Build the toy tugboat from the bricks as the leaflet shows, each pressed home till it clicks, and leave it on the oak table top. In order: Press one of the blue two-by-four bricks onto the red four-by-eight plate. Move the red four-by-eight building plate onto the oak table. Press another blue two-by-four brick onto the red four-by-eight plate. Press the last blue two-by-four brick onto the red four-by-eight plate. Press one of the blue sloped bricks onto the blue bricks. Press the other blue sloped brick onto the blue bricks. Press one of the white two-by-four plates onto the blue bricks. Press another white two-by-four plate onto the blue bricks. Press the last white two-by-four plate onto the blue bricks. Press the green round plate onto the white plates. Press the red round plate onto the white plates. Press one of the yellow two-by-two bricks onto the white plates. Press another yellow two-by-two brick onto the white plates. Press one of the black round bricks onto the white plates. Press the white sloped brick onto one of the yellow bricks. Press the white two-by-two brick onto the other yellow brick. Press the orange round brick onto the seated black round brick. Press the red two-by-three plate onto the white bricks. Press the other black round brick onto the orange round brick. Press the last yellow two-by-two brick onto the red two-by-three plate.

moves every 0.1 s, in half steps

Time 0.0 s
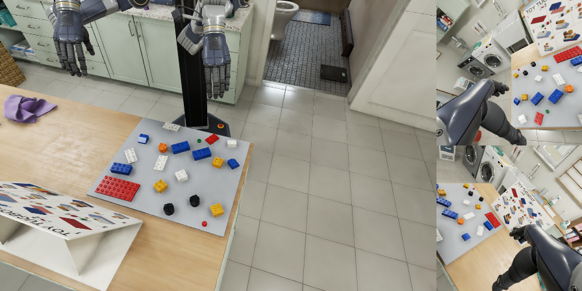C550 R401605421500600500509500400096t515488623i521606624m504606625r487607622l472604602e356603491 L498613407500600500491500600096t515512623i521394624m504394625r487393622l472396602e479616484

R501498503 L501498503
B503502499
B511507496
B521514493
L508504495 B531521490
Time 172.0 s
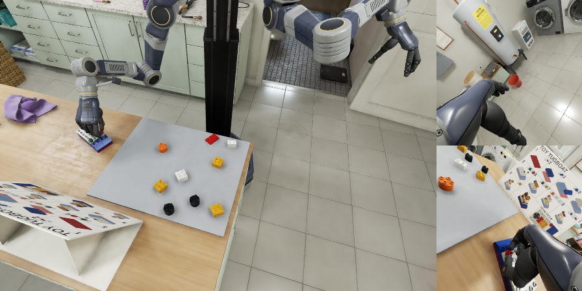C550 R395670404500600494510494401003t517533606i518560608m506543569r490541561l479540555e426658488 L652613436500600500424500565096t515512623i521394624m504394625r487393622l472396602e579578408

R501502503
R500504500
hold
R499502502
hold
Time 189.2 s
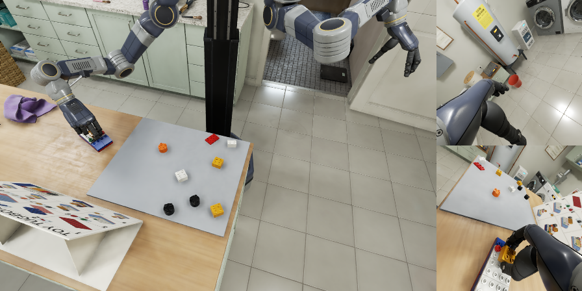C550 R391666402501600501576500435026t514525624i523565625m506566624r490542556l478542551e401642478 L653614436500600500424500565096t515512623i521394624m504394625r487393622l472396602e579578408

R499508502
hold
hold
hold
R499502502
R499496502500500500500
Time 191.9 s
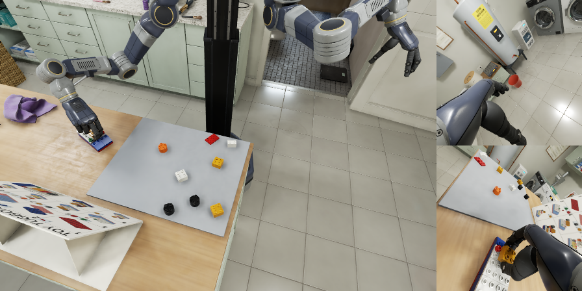C550 R391666402496600495576500435026t514525624i523565625m506566624r490542556l478542551e403644480 L653614436500600499424500565096t515512623i521394624m504394625r487393622l472396602e579578408

R499496502e496496505
R501496503493500502500
R502498505487500506500
hold
R500500504
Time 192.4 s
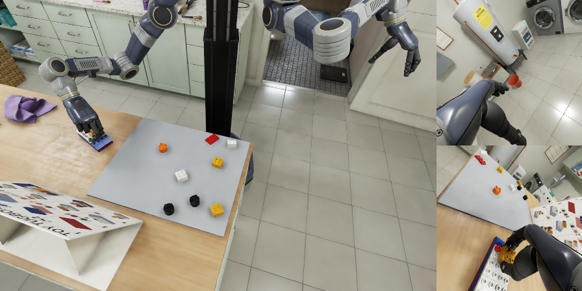C550 R391665402494599490576498435026t514525624i523565625m506566625r490542556l478542551e405646482 L652613436500600500424500565096t515512623i521394624m504394625r487393622l472396602e580578408

R499504502
hold
R502504501
R501506503
R501512503
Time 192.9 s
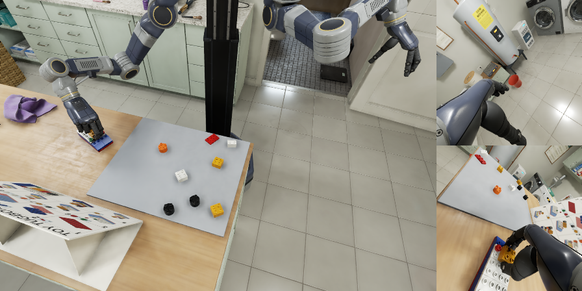C550 R391666402494599490576498435026t514525624i523565625m506566625r490542556l478542551e405646482 L652613436500600500424500565096t515512623i521394624m504394625r487393622l472396602e579578408

R502518501
R502526501
R500532500
R500532500
hold
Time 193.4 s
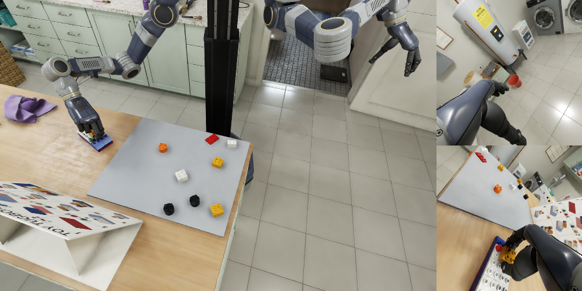C550 R391666402492599489575499434026t512525624i523565625m505566625r490542556l478542551e406646482 L653614436500600499424500565096t515512623i521394624m504394625r487393622l472396602e579578408

R498524499
R498518499
hold
R500516500
hold
hold
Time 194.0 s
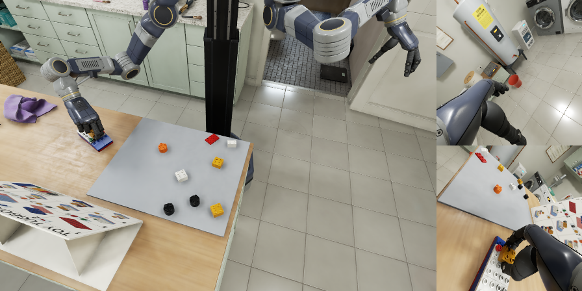C550 R391666402492599490576499435026t513525624i523565625m506566625r490542556l478542551e405646482 L653613436500600499424500565096t515512623i521394624m504394625r487393622l472396602e579578408

R500506500
R500496500
R500494500501500496500
R500496500504502495500
hold
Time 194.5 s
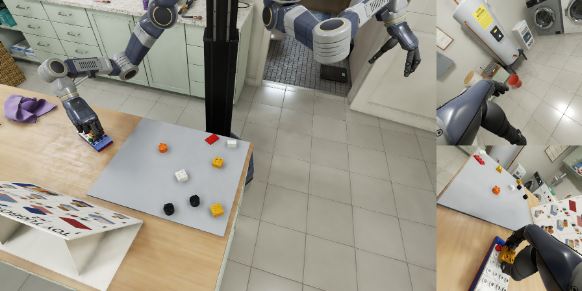C550 R391666401495600493575499434026t514525624i523565625m506566625r490542556l478542551e404645481 L652613436500600500424500565096t515512623i521394624m504394625r487393622l472396602e579578408

R501500503
R499504502
R499504502
R499504502
R499508502
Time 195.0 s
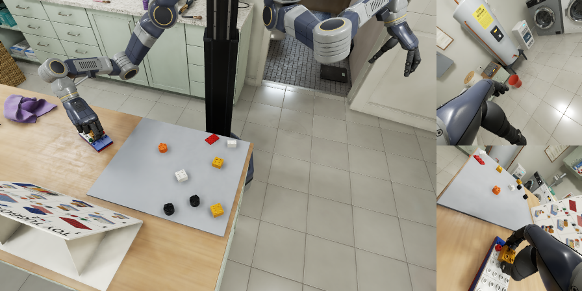C550 R391666402495600492575499434026t514525624i523566625m506566625r490542556l478542551e405645481 L652613436500600500424500565096t515512623i521394624m504394625r487393622l472396602e580578408

R501514503
R499522502
R499528502
R499536502
R500536500503498497500
